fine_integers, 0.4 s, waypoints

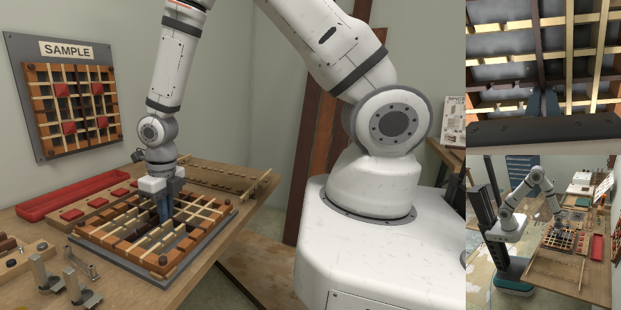R 490 40 24, 0 0 -100, -14 -99 0, 7. Base. Camera 163 481 361, 31 -90 -31, -94 -33 1
49014,4050,2352,31314,-2213,-50,675,0,0,0

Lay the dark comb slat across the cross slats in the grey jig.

49025,4044,2330,31313,-2215,-67,2175,0,0,4
